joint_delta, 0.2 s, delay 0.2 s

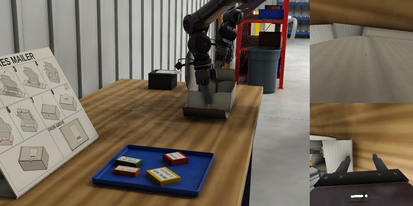R joints 73 57 -108 94 -34 4 120, 488 -202 73, 18 43 -88, 10 -90 -42, 69. L joints 72 20 -105 67 -71 0 139, 470 120 41, -18 0 -98, 2 -100 0, 2. Torso joints 839. Base. Camera 258 1650 400, 25 -94 -23, -96 -26 0

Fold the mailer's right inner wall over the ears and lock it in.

R491460531528494470546501 L496496497495503499498498 B500500500
